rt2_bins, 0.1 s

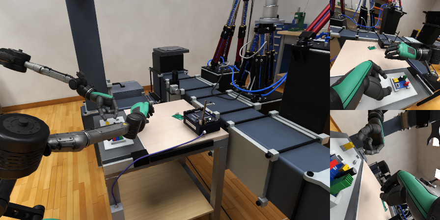R 632 98 814, 53 51 -68, -3 81 58, 3, tips 15 38 124, 21 56 125, 4 56 125, -12 56 122, -28 59 110. L 490 153 825, 3 -76 -65, -100 -4 1, 13, tips 15 -26 125, 16 -67 125, 6 -43 74, -10 -40 65, -22 -40 57. Base. Camera 467 -696 1221, 27 87 -42, 95 -31 -3

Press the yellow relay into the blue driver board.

0 128 128 128 128 128 128 248 128 128 128 128 128 128 128 128 128 128 128 128 128 128 128 125 139 127 127 127 129 219 128 128 128 128 128 128 128 128 128 128 128 128 128 128 129 128 128 128
